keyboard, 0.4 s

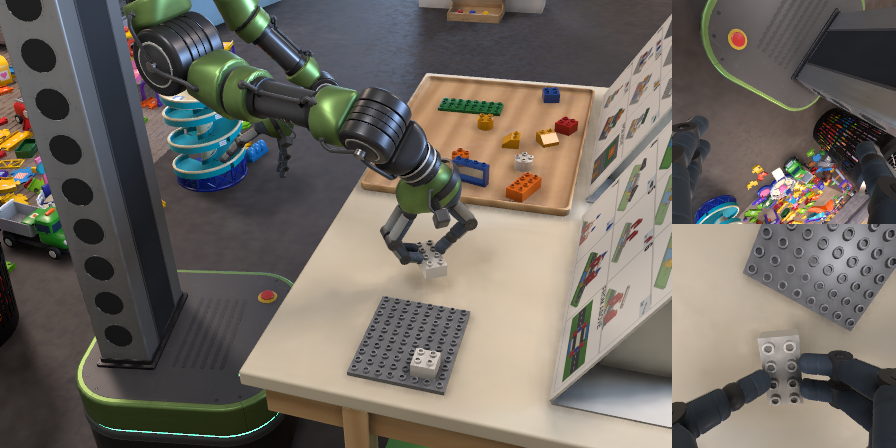R 92 677 918, 1 100 2, -97 1 -23, 21, tips 0 -19 129, 12 19 131, -12 19 131. L -244 885 1593, -50 86 -3, -80 -48 -37, 126, tips 0 75 145, 12 -74 147, -12 -74 147. Base. Camera 1478, -3 56 83, 100 6 0

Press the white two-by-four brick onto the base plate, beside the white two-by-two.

R> d2 f9 s76 e23 x15 thumb 0 2 -2 index 0 -2 -1 middle 0 -2 -1
